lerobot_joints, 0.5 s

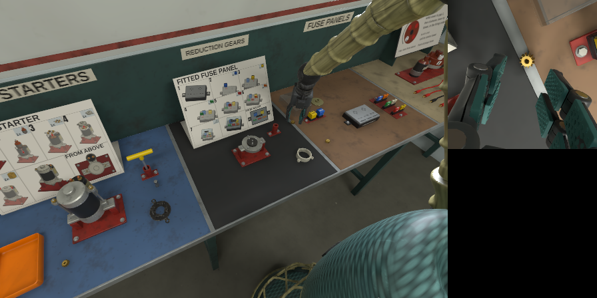R joints 148 3 -10 112 2 -33 35, 690 -337 57, 4 -4 -100, -72 -69 0, 46. Torso joints 490. Camera 204 326 730, 55 -32 -77, -51 -86 -1
{"j1.pos": 147.9, "j2.pos": 2.8, "j3.pos": -10.1, "j4.pos": 112.0, "j5.pos": 1.6, "j6.pos": -32.9, "j7.pos": 35.2, "grip.pos": 41, "t1.pos": 489.7}

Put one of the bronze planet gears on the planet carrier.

{"j1.pos": 145.5, "j2.pos": -1.1, "j3.pos": -12.9, "j4.pos": 110.5, "j5.pos": 10.5, "j6.pos": -34.6, "j7.pos": 48.3, "grip.pos": 41, "t1.pos": 489.7}
